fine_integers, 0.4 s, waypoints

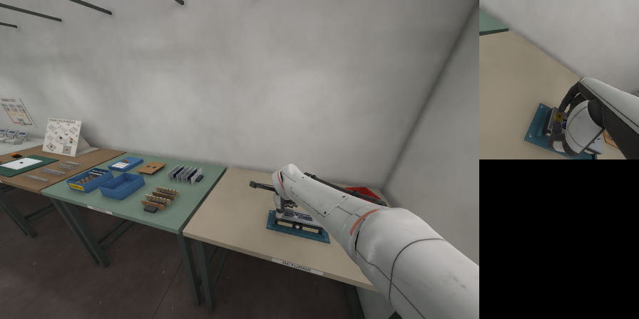R 572 76 64, 4 0 -100, 97 -25 4, 15, tips 25 41 155, 24 92 157, 9 62 105, -14 57 93, -30 56 84. Base. Camera 31 171 576, 88 14 -45, 15 -99 0
57161,7576,6423,24584,19127,479,1481,2468,4085,15494,2445,9231,15662,919,6161,10514,-1379,5709,9335,-3047,5582,8433,0,0,0

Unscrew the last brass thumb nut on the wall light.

57071,7566,6406,28793,11547,191,1484,2475,4093,15496,2443,9217,15656,914,6190,10489,-1389,5650,9267,-2969,5591,8396,0,-2,0
